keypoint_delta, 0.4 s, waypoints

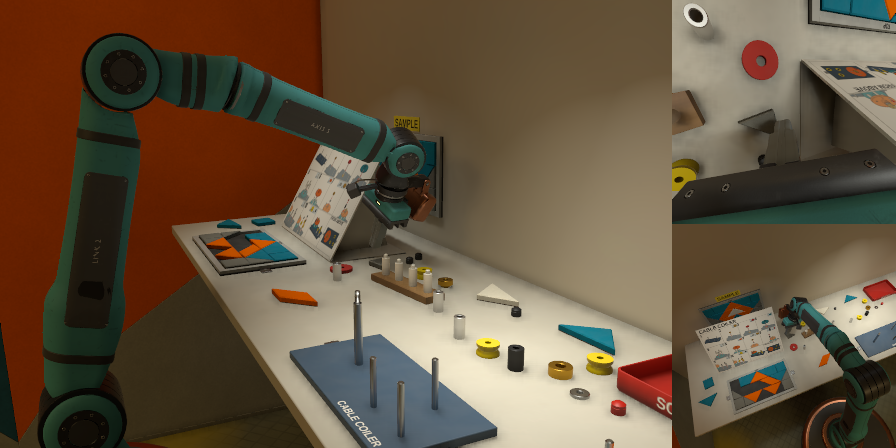R 79 336 1326, -22 91 34, -48 -41 78, 0. Camera 389, -1 22 98, 100 3 0

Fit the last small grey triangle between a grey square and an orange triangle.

R500512500504502497499498504
